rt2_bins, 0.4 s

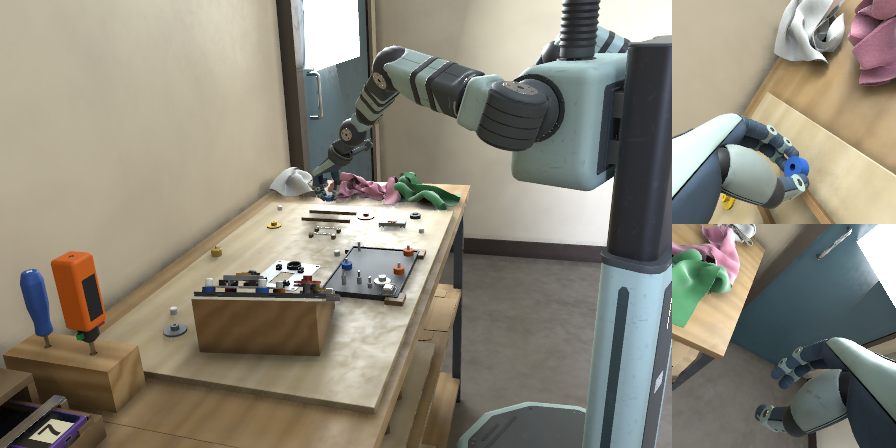R 374 -407 202, 0 0 -100, 100 1 0, 27, tips 12 19 104, 20 60 106, 5 59 106, -8 34 55. L 656 79 54, -4 -2 -100, -97 -26 4, 14, tips 13 -26 104, 19 -53 105, 5 -51 105, -8 -35 48. Base. Camera -402 1137 527, 66 -67 -35, -73 -68 -6

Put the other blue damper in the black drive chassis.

0 128 128 128 128 128 128 169 128 128 128 128 128 128 128 128 128 128 128 128 120 133 131 128 128 124 255 128 128 128 128 128 128 128 128 128 128 127 127 128 128 128
